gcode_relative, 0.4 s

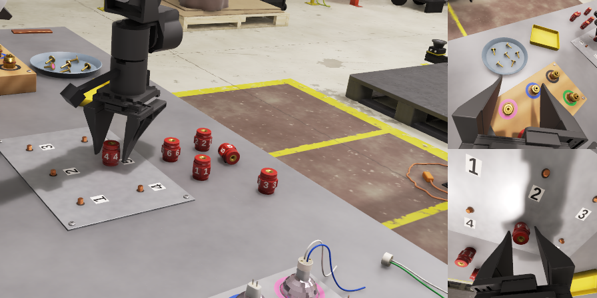R 387 -153 25, 1 1 -100, -66 75 0, 46. L 315 352 109, 64 -45 -62, -57 -82 2, 75. Camera 60 -1019 454, 48 78 -40, 87 -47 12

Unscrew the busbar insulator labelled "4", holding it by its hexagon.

T1 G91 G1 X-0.9 Y-2.6 Z-3.2 A-0.6 B0.9 C-51.0 S45.8
